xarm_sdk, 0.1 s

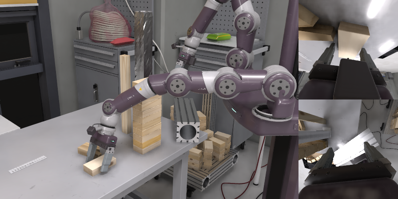R 314 -302 241, 32 7 -95, -49 -84 -23, 94. L 678 124 22, 28 29 -91, -71 71 1, 80. Camera 518 1125 653, -4 -94 -35, -100 4 0
right.set_servo_cartesian([314.4, -301.7, 241.4, -166.6, -13.3, -33.6])
right.set_gripper_position(850)
left.set_servo_cartesian([678.1, 123.9, 22.1, 179.7, 23.9, -135.2])
left.set_gripper_position(728)

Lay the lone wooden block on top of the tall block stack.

right.set_servo_cartesian([314.3, -301.7, 241.4, -166.6, -13.3, -33.6])
left.set_servo_cartesian([678.1, 123.8, 22.2, 180.1, 24.1, -135.0])
left.set_gripper_position(366)
